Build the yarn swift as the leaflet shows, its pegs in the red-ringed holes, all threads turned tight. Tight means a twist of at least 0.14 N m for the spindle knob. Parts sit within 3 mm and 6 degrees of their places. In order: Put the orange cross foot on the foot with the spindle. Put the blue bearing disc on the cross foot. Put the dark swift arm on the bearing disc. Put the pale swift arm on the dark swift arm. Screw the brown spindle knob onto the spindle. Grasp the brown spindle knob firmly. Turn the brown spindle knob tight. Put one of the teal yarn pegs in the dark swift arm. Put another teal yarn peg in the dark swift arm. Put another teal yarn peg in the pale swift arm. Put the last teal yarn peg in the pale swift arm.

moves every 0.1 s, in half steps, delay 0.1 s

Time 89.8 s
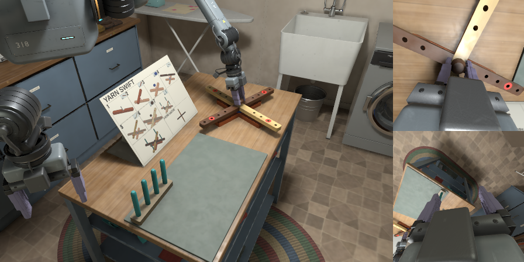C538 R428618345500600500406500465094e368562400 L546681538521596482438499421034e492554574

L500500498500540500513
L500500500500524500500
L500500500
hold
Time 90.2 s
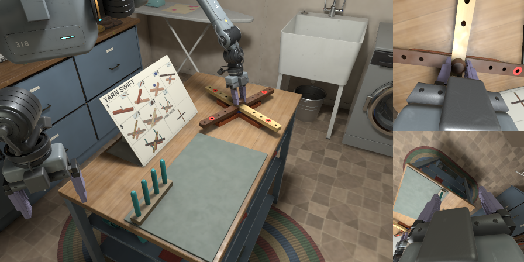C538 R428618345500600500406500465094e368562400 L546681537516596477419499441039e494553573

L498500500502496500500
L500500500508484506500
L500498502513468511500
L502496500515462513500
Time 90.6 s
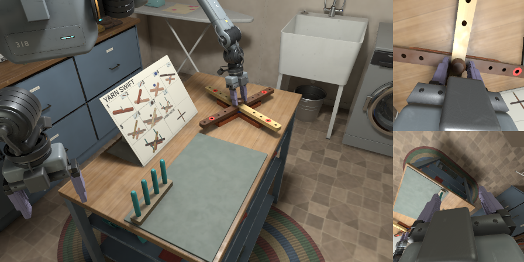C538 R428618345500600500406500465094e368562400 L546681538515597480422499437047e494553572

L498498502515460515500
L500500502513462517500
L498500502511462517500
L498500504509462515500
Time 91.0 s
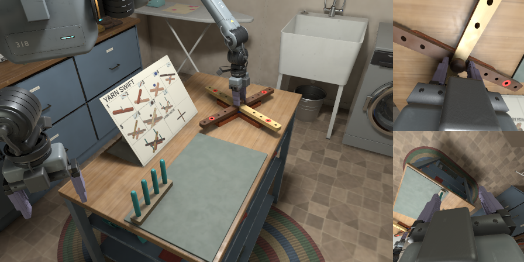C538 R428618345500600500406500465094e368562400 L546681538508600494444500417047e498554568

L498500502505462510500
L498500500504462506500
L498500500502462502500
L500500500500460500500
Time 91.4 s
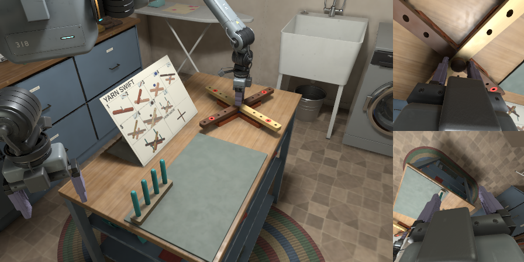C538 R428618345500600500406500465094e368562400 L545681538500600500471500404047e501556565

L500500502500460500500e493510510
L500500500500462500500
L500500500500466500460
L500500500500478500460
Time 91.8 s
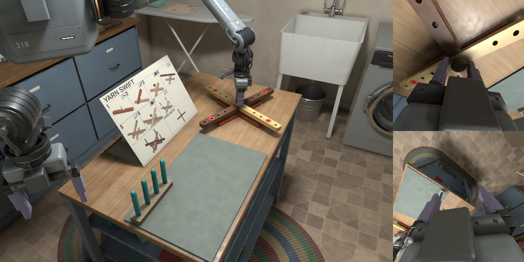C538 R428618345500600500406500465094e368562400 L545681538500600500501500400047e500558566

L500500502500492500460
hold
hold
L500500498500502500461
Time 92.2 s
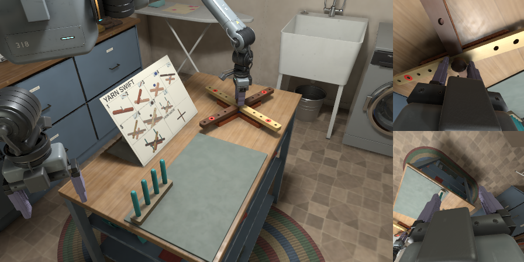C538 R428618345500600500406500465094e368562400 L545681538500600500511500401039e500559566

hold
hold
hold
hold
L500500500500546500500
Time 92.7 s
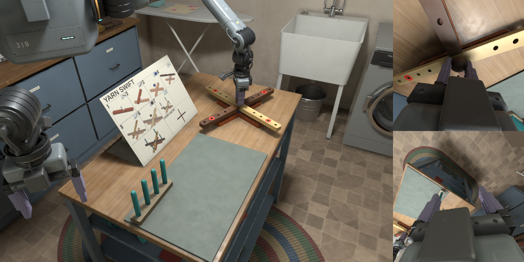C538 R428618345500600500406500465094e368562400 L545681538500600500510500401034e500559566

L500500500500592500500
L500500500498608500500e507486490
L500500500500610500500
L500500500500610500500
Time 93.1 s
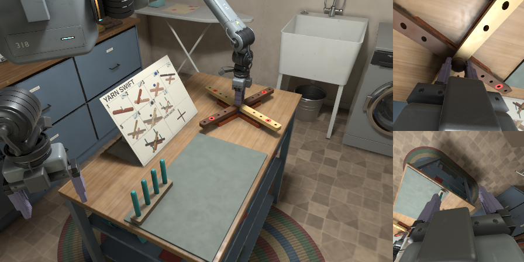C538 R428618345500600500406500465094e368562400 L545681538500600500447500415034e501556564

L500500500500610502500
L500500500500608500500
L500500500500608500500e507490490
L500500500500610502500
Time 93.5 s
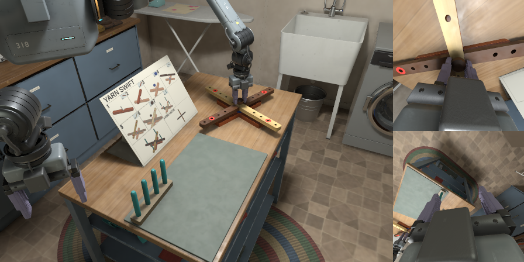C538 R428618345500600500406500465094e368562400 L545681538501600500402501482034e503552561

L500500500500610502500
L500500500500610502500
L498500500500610500500
L498500500500608500500e505492490
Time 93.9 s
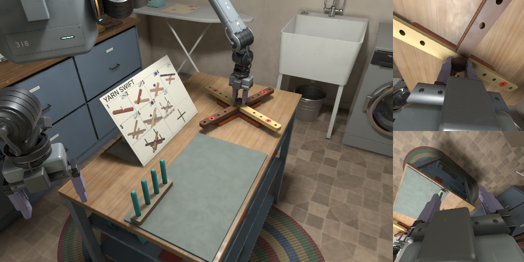C538 R428618345500600500406500465094e368562400 L546681538500600500421500561034e505550558

L500500500500610502500
L500500500500610502500
L500500500500610500500
L500500500500610500500e505494490
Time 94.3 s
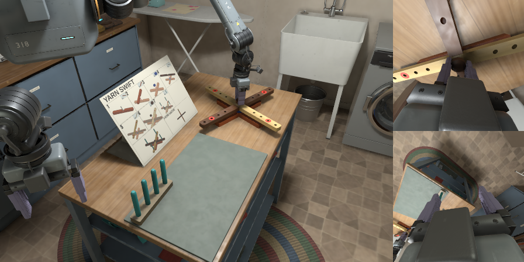C538 R428617345500600500406500465094e368562400 L545681538500600499492501600034e507548555

L500500500500610500500
L500500500500608500500
L500500500500608500500
L500500500500610500500e505496490
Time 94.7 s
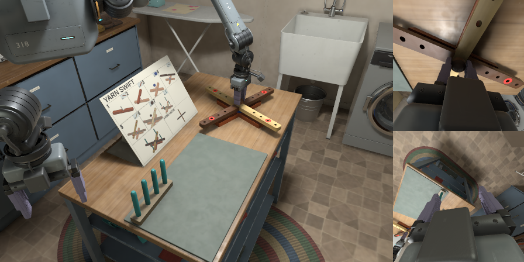C538 R428618345500600500406500465094e368562400 L545681538500600500568501573034e508546552

L500500500500610500500
L500500500500610500500
L500500500500610500500
L500500500500608500500
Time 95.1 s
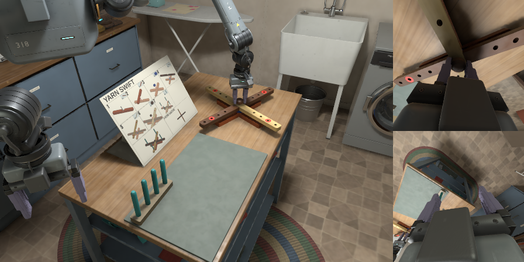C538 R428618345500600500406500465094e368562400 L545681538499600500600501498034e509545550

L500500500500600500513e502498494
L500500500500564500500
hold
hold
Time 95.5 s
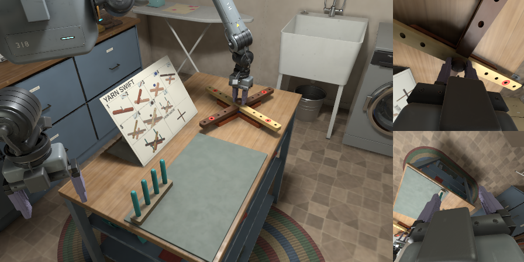C538 R428618345500600500406500465094e368562400 L545681538500600500582500442034e510544548

L502500500500500500500
hold
L500500502500492500500
L498500502500450500500
